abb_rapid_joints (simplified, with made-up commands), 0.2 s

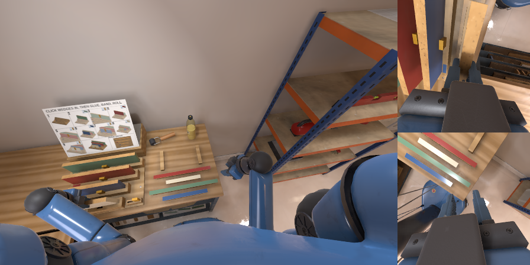R joints 9 -19 143 21 -107 -45, 346 -180 254, 30 30 -90, 71 -71 0, 36. L joints 53 0 113 6 -108 -139, 313 489 169, 13 0 -99, -99 -3 -13, 18. Torso joints 814. Base. Camera 103 -12 918, 58 -9 -81, -15 -99 0
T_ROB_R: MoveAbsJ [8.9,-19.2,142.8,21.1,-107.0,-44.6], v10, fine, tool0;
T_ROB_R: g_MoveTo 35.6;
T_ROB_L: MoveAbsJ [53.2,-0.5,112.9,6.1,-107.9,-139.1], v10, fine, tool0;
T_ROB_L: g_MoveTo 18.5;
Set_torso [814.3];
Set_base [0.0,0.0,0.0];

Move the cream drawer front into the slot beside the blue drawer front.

T_ROB_R: MoveAbsJ [9.0,-19.3,142.9,21.1,-107.0,-44.7], v10, fine, tool0;
T_ROB_L: MoveAbsJ [49.3,2.3,108.7,1.8,-109.5,-136.7], v100, fine, tool0;
T_ROB_L: g_MoveTo 0.0;
Set_base [-0.2,0.1,0.0];
